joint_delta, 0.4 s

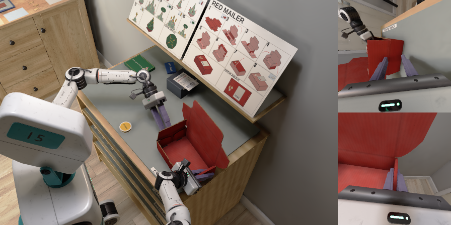R joints 115 25 -129 115 -145 61 -66, 597 -97 38, 83 6 -55, 7 -100 -1, 9. L joints 90 57 -90 85 -41 66 -145, 521 160 81, 4 -80 -60, -29 57 -77, 50. Torso joints 209. Base. Camera 188 -565 1190, 27 57 -78, 90 -44 -1

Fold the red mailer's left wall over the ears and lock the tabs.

R500494501497507507500497 L501466526520464481419501 B500500500
